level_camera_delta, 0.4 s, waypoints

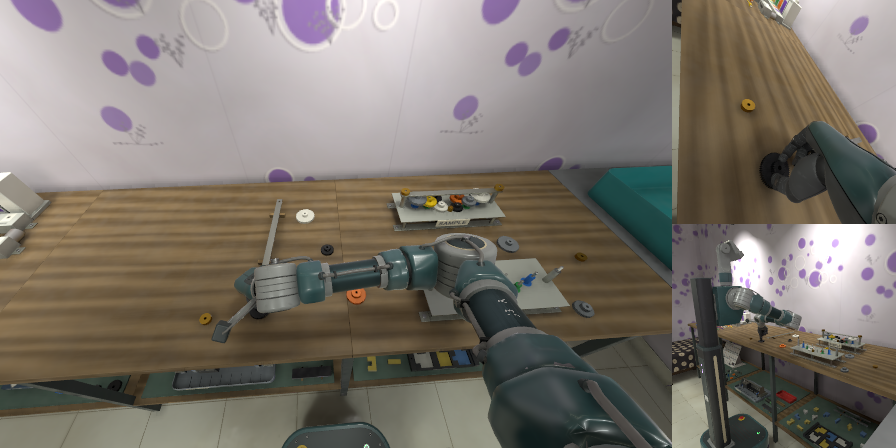R -185 569 255, 0 100 0, -75 0 66, 8, tips 15 29 124, 16 60 125, 6 43 74, -10 40 66, -22 39 59. Base. Camera 592, 0 74 67, 100 0 0

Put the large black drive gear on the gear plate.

R500497500500500500492t501513497i501490497m500500495r500500496l502500495 B500500500
